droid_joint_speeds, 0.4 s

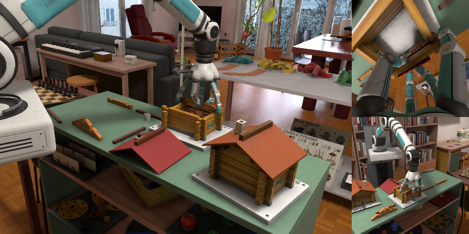R joints -11 50 73 0 57 -8, 707 127 96, 1 -1 -100, 94 33 0, 24, tips 0 -21 146, 89 -29 145, 13 14 146, -13 15 146, -89 -29 145. Torso joints 722. Base. Camera 87 -694 470, 49 78 -39, 85 -52 3

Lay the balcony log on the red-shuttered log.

[0.00, 0.02, 0.00, 0.00, -0.02, 0.00, 0.83, 0.000, -0.070, 0.041, 0.000, 0.000, 0.000, 0.017, 0.043, 0.023, -0.015, 0.043, 0.021, 0.000, 0.000, 0.000, 0.000, 0.000, 0.000, 0.000]
